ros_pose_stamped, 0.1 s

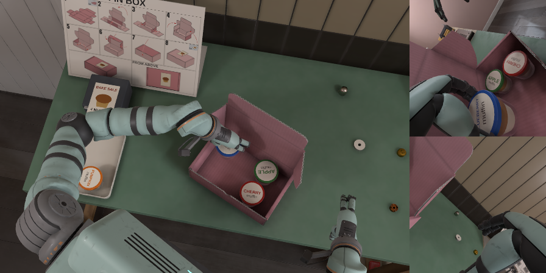R 449 -245 215, 33 9 -94, 91 24 34, 81, tips 13 -11 103, 18 90 104, 3 89 105. L 473 91 157, 19 8 -98, -35 94 1, 65, tips 12 -2 105, 18 -79 106, 3 -79 105. Base. Camera 69 -109 1347, 30 21 -93, 57 -82 0
right_pose: {position: {x: 0.4494, y: -0.2450, z: 0.2152}, orientation: {x: 0.601, y: 0.780, z: 0.136, w: 0.105}}
right_gripper: {position: 0.0806}
right_thumb: {thumb_x: 0.0131, thumb_y: -0.0110, thumb_z: 0.1029}
right_index: {index_x: 0.0177, index_y: 0.0896, index_z: 0.1038}
right_middle: {middle_x: 0.0033, middle_y: 0.0893, middle_z: 0.1053}
left_pose: {position: {x: 0.4726, y: 0.0905, z: 0.1566}, orientation: {x: -0.176, y: 0.979, z: 0.022, w: 0.102}}
left_gripper: {position: 0.0651}
left_thumb: {thumb_x: 0.0123, thumb_y: -0.0016, thumb_z: 0.1046}
left_index: {index_x: 0.0176, index_y: -0.0794, index_z: 0.1058}
left_middle: {middle_x: 0.0032, middle_y: -0.0792, middle_z: 0.1049}
base: {forward: 0.0000, left: 0.0000, turn_left: 0.000}

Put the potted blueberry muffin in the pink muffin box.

right_pose: {position: {x: 0.4490, y: -0.2450, z: 0.2154}, orientation: {x: 0.601, y: 0.780, z: 0.137, w: 0.106}}
right_thumb: {thumb_x: 0.0130, thumb_y: -0.0114, thumb_z: 0.1024}
right_index: {index_x: 0.0176, index_y: 0.0896, index_z: 0.1037}
right_middle: {middle_x: 0.0033, middle_y: 0.0895, middle_z: 0.1053}
left_pose: {position: {x: 0.4836, y: 0.0792, z: 0.1561}, orientation: {x: -0.175, y: 0.979, z: 0.019, w: 0.104}}
left_gripper: {position: 0.0503}
left_thumb: {thumb_x: 0.0121, thumb_y: -0.0094, thumb_z: 0.1049}
left_index: {index_x: 0.0179, index_y: -0.0752, index_z: 0.1066}
left_middle: {middle_x: 0.0034, middle_y: -0.0758, middle_z: 0.1049}
base: {forward: 0.0000, left: 0.0001, turn_left: 0.000}
